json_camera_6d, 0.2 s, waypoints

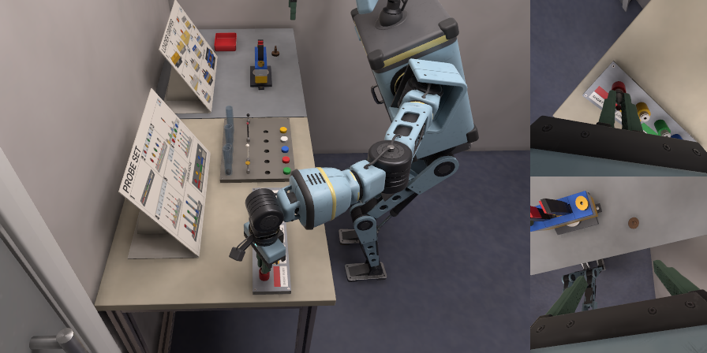R 109 -675 1697, 0 71 71, -2 -71 71, 110. L -2 220 1032, 0 71 70, -53 -60 60, 11. Base. Camera 935, 0 -71 -70
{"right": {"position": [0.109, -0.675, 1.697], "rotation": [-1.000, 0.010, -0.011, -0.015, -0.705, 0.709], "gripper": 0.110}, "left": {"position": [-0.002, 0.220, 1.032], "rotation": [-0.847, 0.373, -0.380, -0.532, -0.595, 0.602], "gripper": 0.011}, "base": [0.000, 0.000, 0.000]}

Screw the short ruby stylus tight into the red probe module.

{"right": {"position": [0.109, -0.675, 1.697], "rotation": [-1.000, 0.010, -0.012, -0.015, -0.705, 0.709], "gripper": 0.110}, "left": {"position": [-0.002, 0.219, 1.032], "rotation": [-0.849, 0.368, -0.379, -0.528, -0.597, 0.603], "gripper": 0.000}, "base": [0.000, 0.000, 0.000]}
